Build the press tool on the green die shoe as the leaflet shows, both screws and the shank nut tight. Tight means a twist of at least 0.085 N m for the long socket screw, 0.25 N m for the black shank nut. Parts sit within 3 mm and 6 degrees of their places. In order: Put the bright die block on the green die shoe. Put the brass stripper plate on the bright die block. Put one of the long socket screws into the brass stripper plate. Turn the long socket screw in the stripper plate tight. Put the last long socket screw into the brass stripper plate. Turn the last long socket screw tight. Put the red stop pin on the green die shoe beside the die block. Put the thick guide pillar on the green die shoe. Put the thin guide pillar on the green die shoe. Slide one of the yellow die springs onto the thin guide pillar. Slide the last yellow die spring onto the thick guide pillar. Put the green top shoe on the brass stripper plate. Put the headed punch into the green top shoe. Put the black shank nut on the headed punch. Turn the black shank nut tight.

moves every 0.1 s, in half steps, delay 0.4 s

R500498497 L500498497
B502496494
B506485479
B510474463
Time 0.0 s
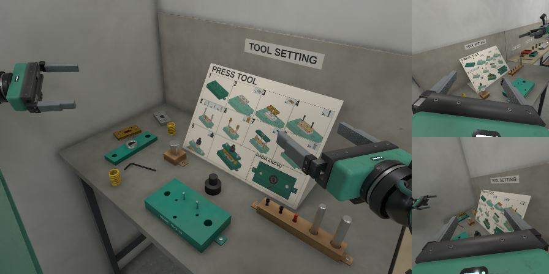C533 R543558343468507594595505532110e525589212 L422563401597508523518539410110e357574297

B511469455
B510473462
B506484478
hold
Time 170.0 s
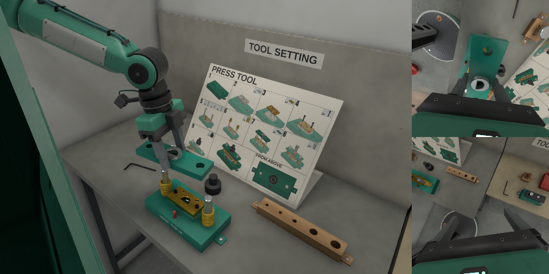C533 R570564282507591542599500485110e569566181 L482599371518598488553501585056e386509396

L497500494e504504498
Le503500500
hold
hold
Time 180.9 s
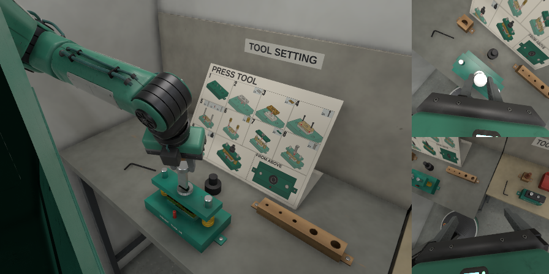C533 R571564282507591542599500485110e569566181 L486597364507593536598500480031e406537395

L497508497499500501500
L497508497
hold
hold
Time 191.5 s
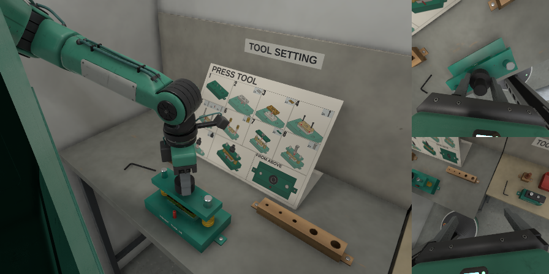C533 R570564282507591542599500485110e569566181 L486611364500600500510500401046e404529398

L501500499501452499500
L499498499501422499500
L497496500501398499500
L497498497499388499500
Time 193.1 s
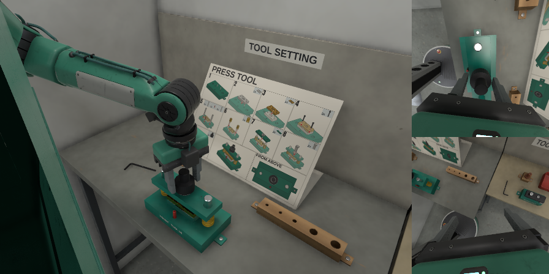C533 R571564282507591542599500485110e569566181 L486610364500600502576499565056e399539391

L498500496500384497500
L498500496499384499500
L499498499499386499476
L499498499499400499500
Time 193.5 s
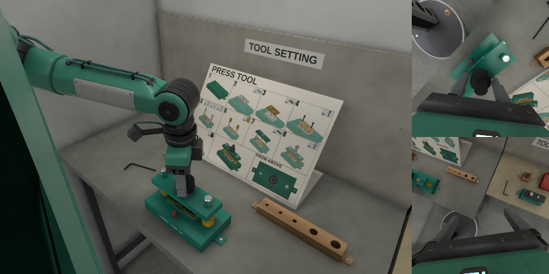C533 R571564282507591542599500485110e569566181 L486610364500600501499499600056e397544387

L500498497500424497500
L500500497501486499500
L500500497500550500500
L499500499500592500500
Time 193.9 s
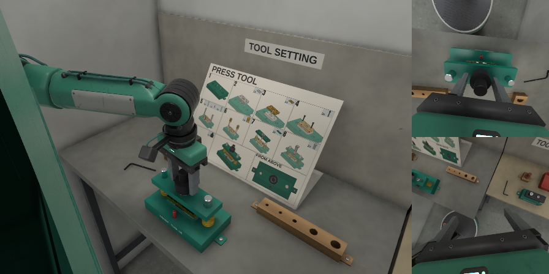C533 R570564282507591542599500485110e569566181 L486610363500600502424499564051e395552380

L499500499501610501500
L499500499503616503500
L499500499503616503500
L499500499504616504500
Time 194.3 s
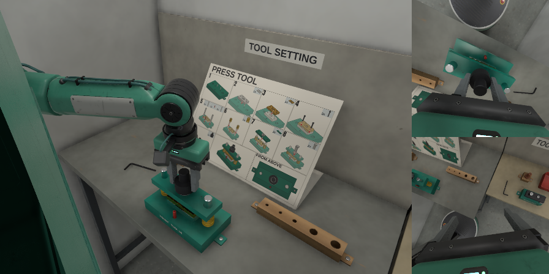C533 R570564282507591542599500485110e569566181 L486610363500600502415499553047e395554379

L499498499504618504500
L499498499503618503500
L501498499504616501500
L500498497504616501500
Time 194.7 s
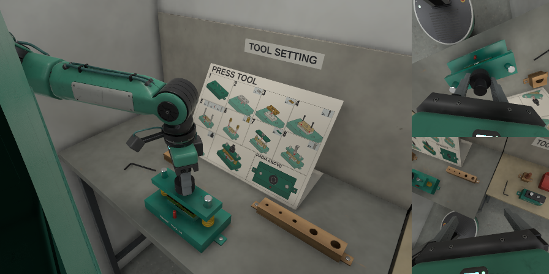C533 R570564282507591542599500485110e569566181 L486611364501600501482500598047e396545386

L501500499504618501500
L501500499503616500500
L501500499503616500500
L500498497503616500500
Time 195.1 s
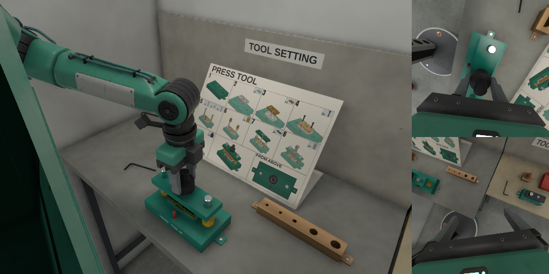C533 R571564282507591542599500485110e569566181 L486611364500600501564500577047e399539391

L500498497501616501500
L500498497501616501500
L500498497503618503500
L500498497503618503500
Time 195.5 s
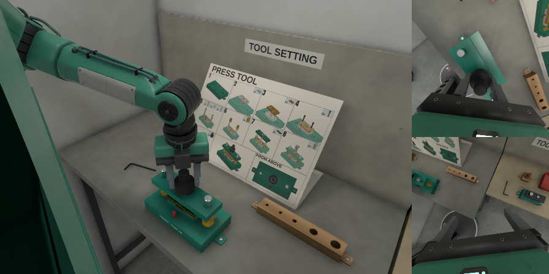C533 R571564282507591542599500485110e569566181 L486611364500600501600500501047e401535394

L500498497503614503500
L500498497503602503500
L500498497504584501500
L500498497504550501500
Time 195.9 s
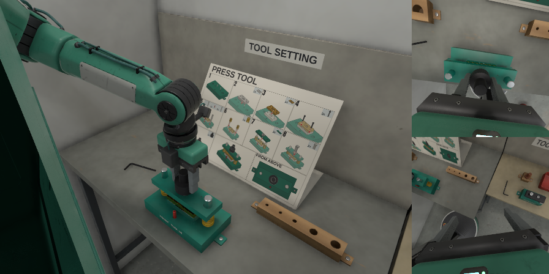C533 R570564282507591542599500485110e569566181 L487611364501600501565500424047e403531397

hold
hold
L500498497503500500500
L500498497503496500510
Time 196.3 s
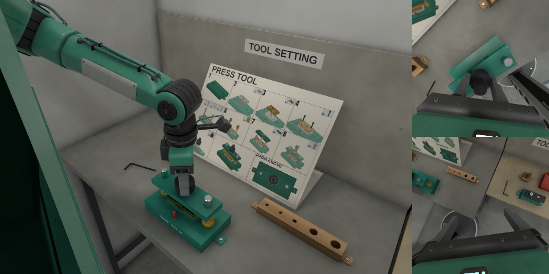C533 R570564282507591542599500485110e569566181 L487611364501600500496500400047e405528398

L499498499503478500500
L499498499501454499500
L500498500501420499500
L500498500501394499500
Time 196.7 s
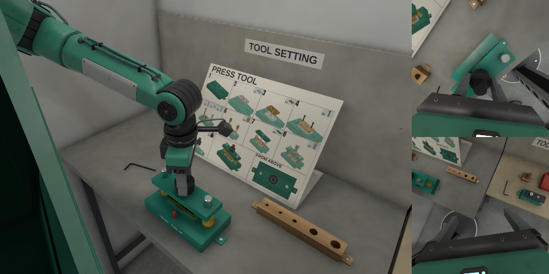C533 R570564282507591542599500485110e569566181 L487611364500600501488501401046e405528398

L499500499500382497500
L496500499500382497500
L496498499499382499500
L499498499499380499500
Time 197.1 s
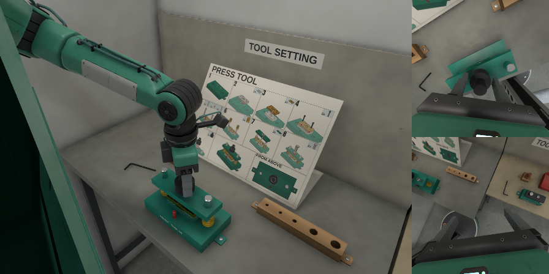C533 R571564282507591542599500485110e569566181 L487611364500600501532501405057e404530398

L499498499499380499500
L497498497499380499500
L497498497500382497500
L497500497500380497500
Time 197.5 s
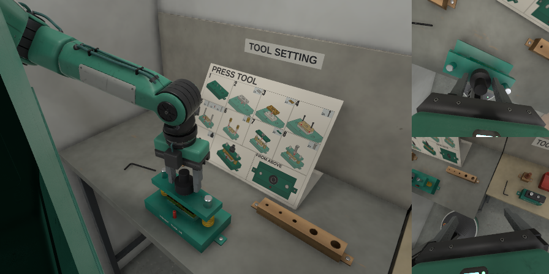C533 R570564282507591542599500485110e569566181 L486611364500600501594500465057e402533396

L497500497499380499500
L498498496497380497500
L500498497500382497500
L500498497500382497500
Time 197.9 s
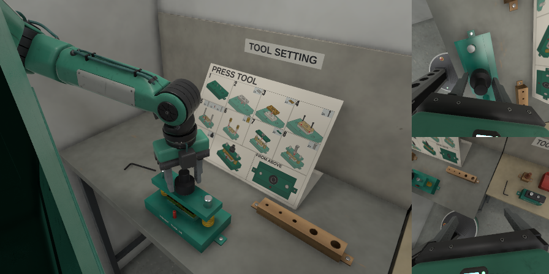C533 R571564282507591542599500485110e569566181 L486611364500600502586499550057e400537393

L500498497499380499500
L498498496497380497500
L500500497499382499500
L499500499500384497475
